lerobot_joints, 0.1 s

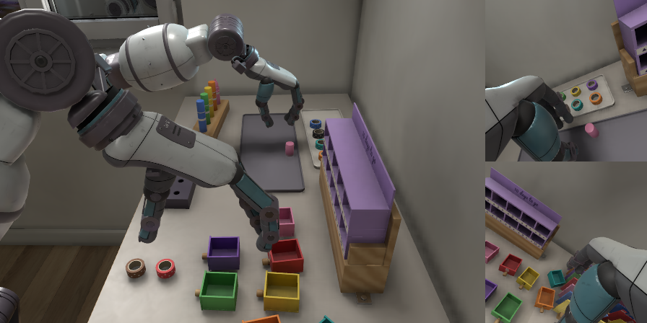R joints 36 23 -25 110 17 -93 30, 684 -154 229, 0 0 -100, 100 0 0, 119, tips 21 -14 152, 30 130 154, 6 130 155. L joints 36 22 -7 79 11 -69 20, 807 395 99, 3 2 -100, -96 -28 -3, 34, tips 22 -31 153, 34 -85 155, 9 -85 155. Torso joints 568. Base. Camera 752 -498 554, -4 83 -55, 100 2 -4
{"right_j1.pos": 36.2, "right_j2.pos": 23.5, "right_j3.pos": -25.1, "right_j4.pos": 110.3, "right_j5.pos": 17.5, "right_j6.pos": -92.7, "right_j7.pos": 30.2, "right_grip.pos": 100, "right_thumb_x.pos": 21.3, "right_thumb_y.pos": -13.5, "right_thumb_z.pos": 151.9, "right_index_x.pos": 30.0, "right_index_y.pos": 129.6, "right_index_z.pos": 153.6, "right_middle_x.pos": 5.7, "right_middle_y.pos": 130.2, "right_middle_z.pos": 154.5, "left_j1.pos": 35.7, "left_j2.pos": 21.9, "left_j3.pos": -7.4, "left_j4.pos": 79.1, "left_j5.pos": 10.6, "left_j6.pos": -69.2, "left_j7.pos": 19.6, "left_grip.pos": 28, "left_thumb_x.pos": 21.7, "left_thumb_y.pos": -30.6, "left_thumb_z.pos": 153.0, "left_index_x.pos": 33.8, "left_index_y.pos": -84.6, "left_index_z.pos": 155.0, "left_middle_x.pos": 8.9, "left_middle_y.pos": -85.1, "left_middle_z.pos": 154.6, "t1.pos": 568.4, "forward.pos": 0.0, "left.pos": 0.0, "turn_left.pos": 0.0}

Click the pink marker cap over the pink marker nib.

{"right_j1.pos": 36.1, "right_j2.pos": 23.5, "right_j3.pos": -25.1, "right_j4.pos": 110.4, "right_j5.pos": 17.5, "right_j6.pos": -92.7, "right_j7.pos": 30.2, "right_grip.pos": 100, "right_thumb_x.pos": 21.2, "right_thumb_y.pos": -13.5, "right_thumb_z.pos": 151.9, "right_index_x.pos": 30.0, "right_index_y.pos": 129.5, "right_index_z.pos": 153.6, "right_middle_x.pos": 5.7, "right_middle_y.pos": 130.2, "right_middle_z.pos": 154.5, "left_j1.pos": 37.7, "left_j2.pos": 19.6, "left_j3.pos": -8.7, "left_j4.pos": 75.4, "left_j5.pos": 8.0, "left_j6.pos": -67.2, "left_j7.pos": 21.1, "left_grip.pos": 28, "left_thumb_x.pos": 21.3, "left_thumb_y.pos": -30.9, "left_thumb_z.pos": 152.5, "left_index_x.pos": 33.8, "left_index_y.pos": -84.7, "left_index_z.pos": 154.9, "left_middle_x.pos": 8.9, "left_middle_y.pos": -85.3, "left_middle_z.pos": 154.6, "t1.pos": 568.4, "forward.pos": 0.0, "left.pos": 0.1, "turn_left.pos": 0.0}
